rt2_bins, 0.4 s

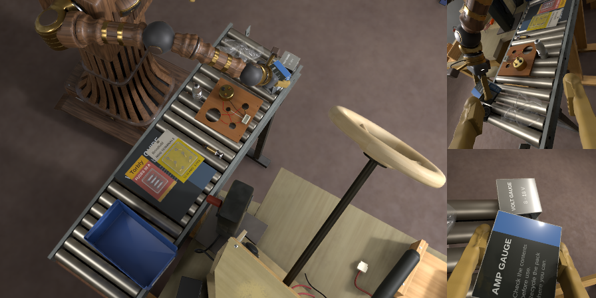R 671 42 851, 26 58 -77, 91 -41 0, 75. L 373 109 1010, 49 -72 -49, -87 -37 -31, 100. Camera 830 -804 2469, -12 31 -95, 89 45 4

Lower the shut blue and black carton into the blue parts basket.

0 121 92 189 128 127 93 73 128 128 128 128 128 128 0
